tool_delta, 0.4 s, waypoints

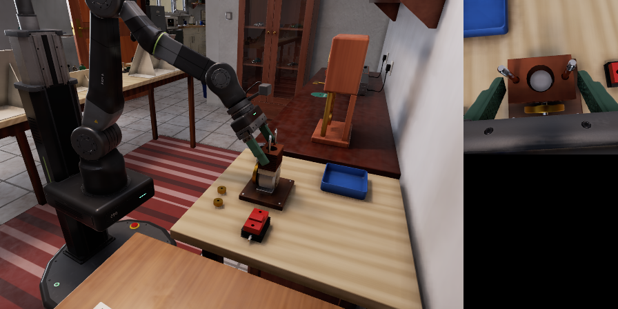R 106 326 669, 57 78 -25, -40 0 -92, 87. Base. Camera 448, 1 45 89, 100 -2 0

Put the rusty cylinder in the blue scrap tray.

R500500502500500500460
